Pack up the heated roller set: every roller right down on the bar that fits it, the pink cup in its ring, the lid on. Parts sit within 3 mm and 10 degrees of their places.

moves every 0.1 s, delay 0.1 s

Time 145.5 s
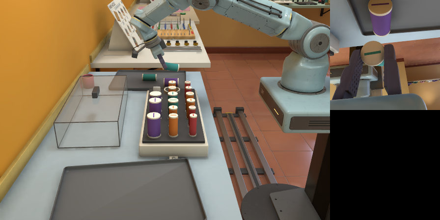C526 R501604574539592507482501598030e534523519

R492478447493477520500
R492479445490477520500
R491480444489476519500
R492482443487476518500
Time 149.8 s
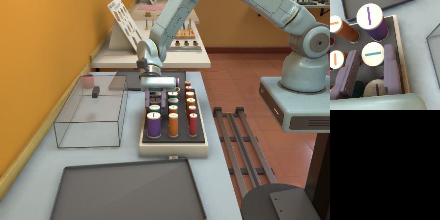C526 R490601464500560420400500500035e542509516

R502482548508509499510
R502488556513516498500
R504494558517521496500
R504497558519524495500
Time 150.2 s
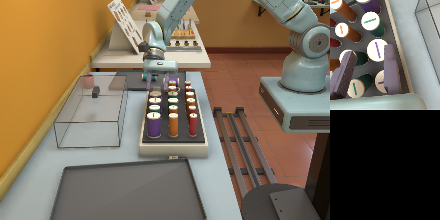C526 R491594482490570429401500514045e550498520

R504500557520525493500
R504502556519525491500
R504503556518525489500
R505504556517525487500
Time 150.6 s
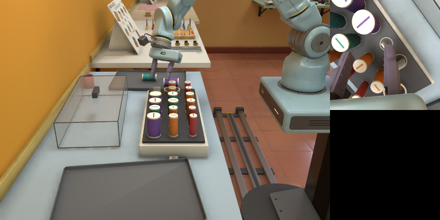C526 R492594507477588458413500549045e559490516

R506505555516525486500e493511475
R506507555515525485500e486519476
R506508555513525483500
R506509554511525482500
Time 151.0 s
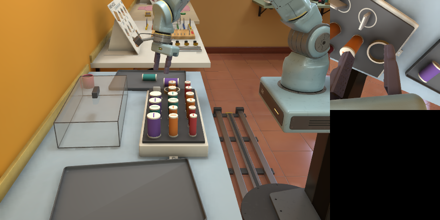C526 R495596532486598488437501578045e557494507

R507511554510525481500
R507512552508525481500
R507515552506525480500
R507519551504524480500
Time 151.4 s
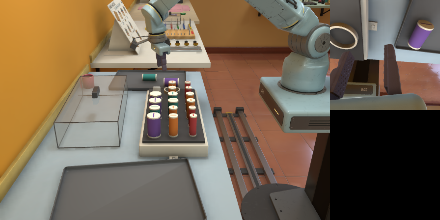C526 R497600555512599503471501596045e544509507

R507523547502520483500
R506529543501515488500
R504529532500509493500
R502525517500504497500
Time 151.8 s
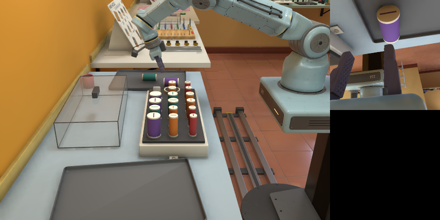C526 R499609576538593499502500600045e531529522

R501516506500501499500
R500507501
hold
hold
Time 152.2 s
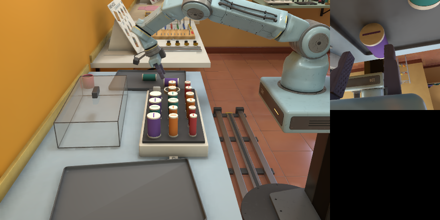C526 R500617581541591498505500600045e528536527

R502506500500500499500
R504512501500500497500
R504515501499500496500
R504515501499500496500
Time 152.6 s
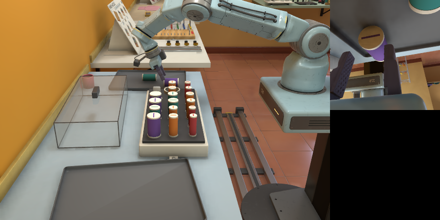C526 R501620581543590498505500600045e528538528

R504512502500500497500
R503508501500500498500
R501504499
R500502498500500499485
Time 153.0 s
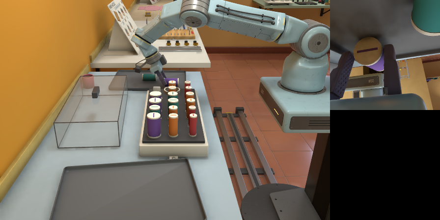C526 R502625582547588497505500600045e527543529

hold
hold
hold
hold
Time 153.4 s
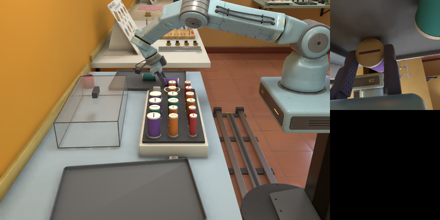C526 R502625581548588497505500600037e526543529

hold
R500499500500500500490
R500492498
R499483495500498502500
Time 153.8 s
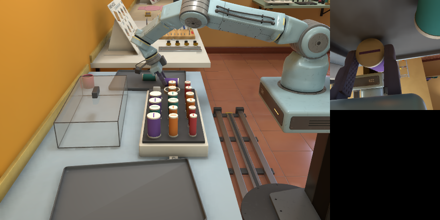C526 R502625581548588497505500600036e526543529

R497474486500492508500
R494469478500485514500
R492470474499479520500
R492476475497476522500
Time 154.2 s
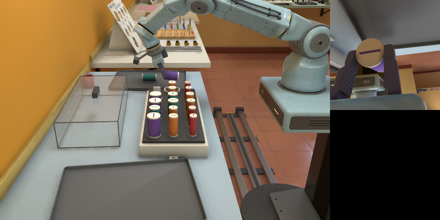C526 R501613574533594503489500599036e531530521

R492479475494475523500
R491480473492475523500
R492481473490475522500
R492482472488475521500
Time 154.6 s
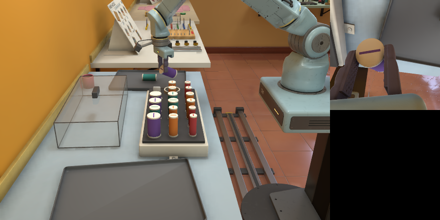C526 R497605562498600499453500588036e543507516

R492482471485475520500
R493482470484475518500
R493483470482475516500
R493483468480475515500
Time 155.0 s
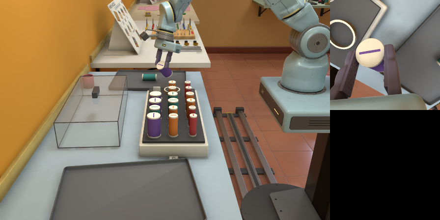C526 R494597549475593472423499564036e555493530

R493484468478475513500
R494485467477474511500
R494487467476474509500
R495489465475475506500
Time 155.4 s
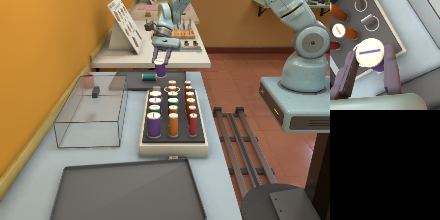C526 R492590534478573435405499531036e557494545

R494492461477477504500
R494497460481481502500
R497506472489489500500
R499513487
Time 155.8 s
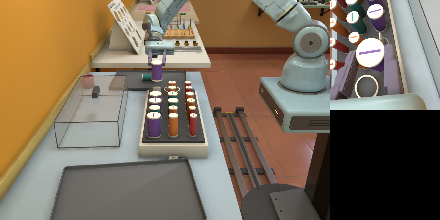C526 R490587518499548412400499501036e549505553

R500510496
R500504499500500500500
R500501500
hold
hold
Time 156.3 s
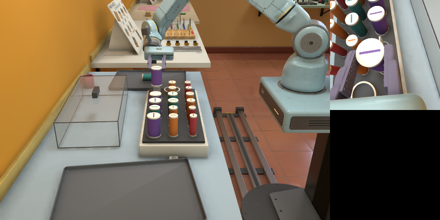C526 R490591516500547412400499500036e546508553

R500502501
R500506501500500499500
R500514501
R500520501
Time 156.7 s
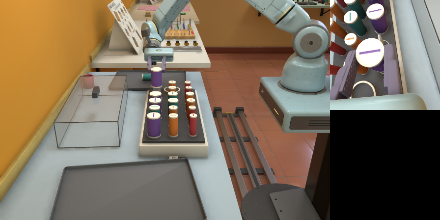C526 R490592516500547412400500500036e545509553

R500522500
R500521500
R500516500
R500510500
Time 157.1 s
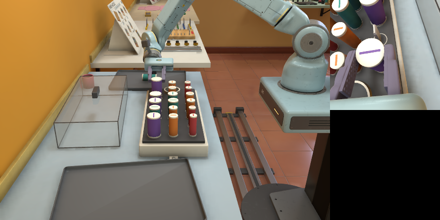C526 R490602516500547412400500500036e542515555

R501505500
hold
hold
hold
R500500500500500500510
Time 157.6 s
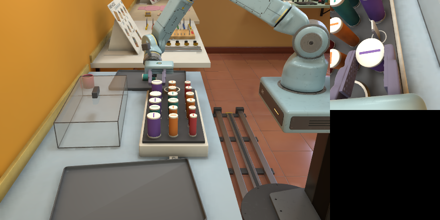C526 R490604516500547412400500500036e541517555

R500500500500500500505
hold
hold
R499495500
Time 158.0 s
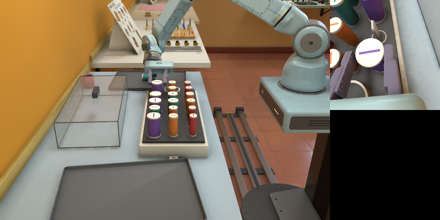C526 R490604516500547412400500500041e541517555

R499487501
R497482511502503500500
R493482530506508500500
R491486543512514499500
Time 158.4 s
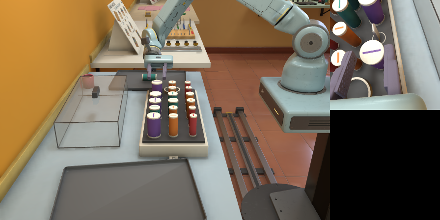C526 R489598520497549413400500503041e543514555

R491493546517521497500
R492500543520525495500
R493504542520526493500
R493505542519527491500
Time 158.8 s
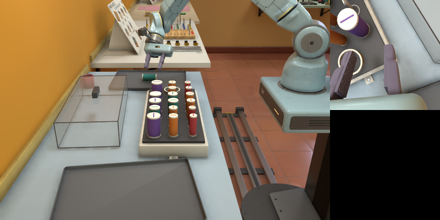C526 R485596539476570433406500534041e549504552

R494506542518527489500
R494507541518526487500
R494508540517526485500
R495509538514526484500
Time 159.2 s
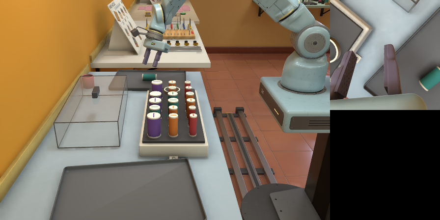C526 R482599558470589466427501568041e549500541

R495510539513526483500
R496512538511526482500
R496513537509526481500
R497514537507526480500
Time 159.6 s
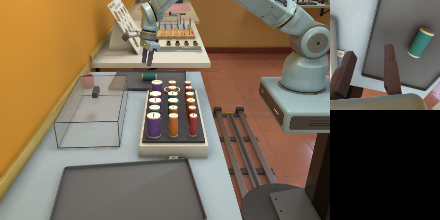C526 R480603575486599493459501591041e540511531

R497515535505525480500
R497516533504522482500
R497519532502518486500
R496521529500514489500
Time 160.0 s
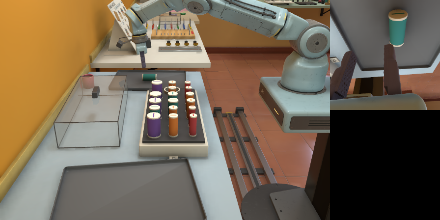C526 R478609590514599501494500600041e530532537

R497519521500509493500
R498517512
R499510504
hold
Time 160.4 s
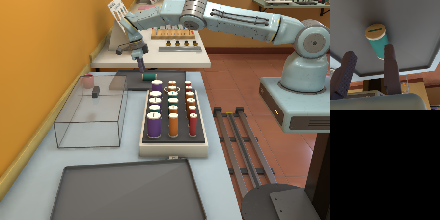C526 R477617598523597499506500600041e528549550

hold
hold
hold
R501506500500500499500
R502513501500500498500
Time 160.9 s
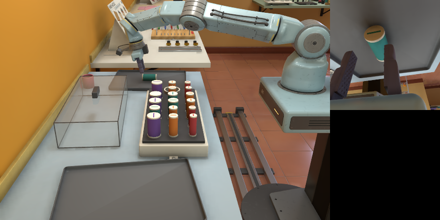C526 R476617598522597499505500600041e528549550

R502517502500500498500
R502516502499500498500
R502514501
R501510501500500499500
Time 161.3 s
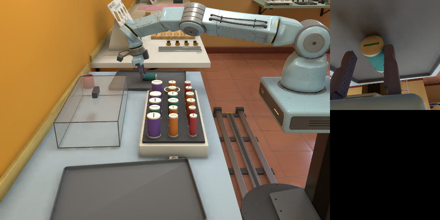C526 R477624599525597498505501600041e528555552

R501505500
R501502500500500499483
hold
hold
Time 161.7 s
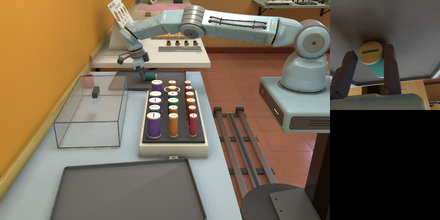C526 R478626599527596498505500600036e527557553

hold
hold
hold
R500498499500500500490
R502492499
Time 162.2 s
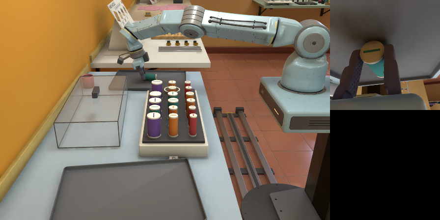C526 R478626599527596498505500600030e527557553

R507486499
R518485499
R529488497
R537494495
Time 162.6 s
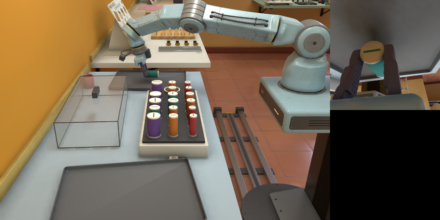C526 R482622599526596498505500600030e527549549

R543502495
R541508495e502481480
R529512497
R514513499
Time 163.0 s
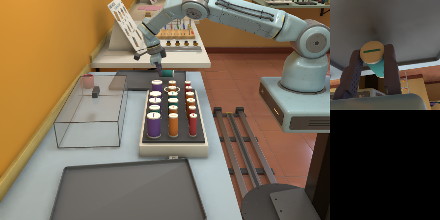C526 R499622597526596498505501600030e529537539

R505510500500500500500
R501506499
hold
R500501500500500500510
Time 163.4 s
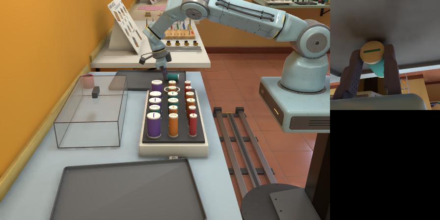C526 R503626596526596498505501600030e528537537

R500500500500500500507
hold
hold
R500500501500500498500
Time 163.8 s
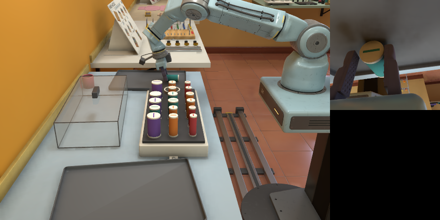C526 R503626596526596498505501600037e528538537

R500500502500500492500
R501500502499500486500
R501500501499500482500
R501500500499500481500
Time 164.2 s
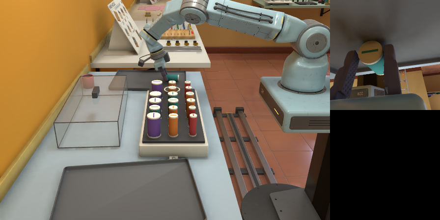C526 R503626597537593498505500600037e527543539

R500500500499500482500
R500500500499500487500
R501500500499501493500
hold
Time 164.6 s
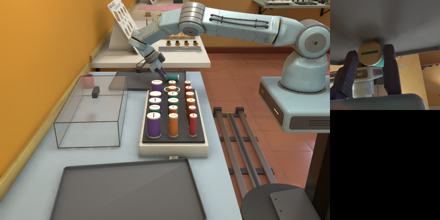C526 R503626597559581497505500600037e526554545

R500500500500500500500
hold
hold
R500501499500501500500
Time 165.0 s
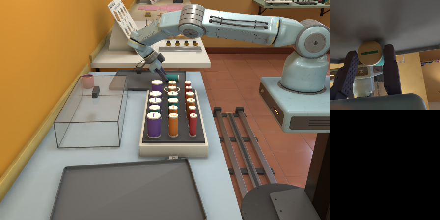C526 R503626597561580496505500600037e526555546

R500501498500502500487
hold
hold
hold
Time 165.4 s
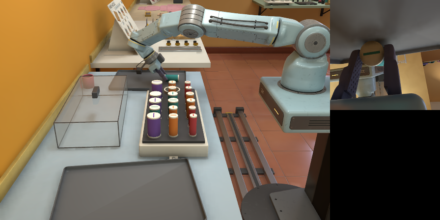C526 R503626596560579495507500600031e526555546

hold
hold
R500498500500500500490
R500491498
R499483493500500501500
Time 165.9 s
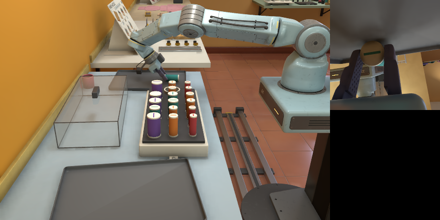C526 R503626596560579495507500600030e526555546

R497473480501500506500
R496466468501499511500
R495465460502499518500
R494469458502499523500
